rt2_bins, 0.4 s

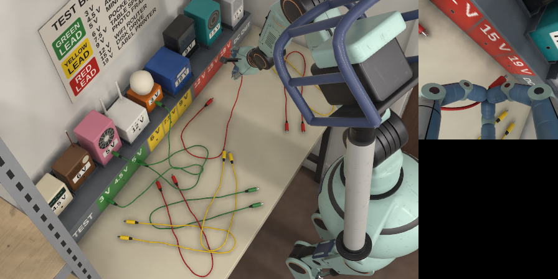R 506 -187 94, 59 -20 -78, 9 -95 31, 1, tips 0 -10 132, 6 3 130, -8 4 132. Base. Camera -163 806 1541, 34 -41 -84, -83 -55 -7

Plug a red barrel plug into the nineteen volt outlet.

0 137 89 109 126 120 185 255 128 129 128 128 128 128 128 128 128 128 128 128
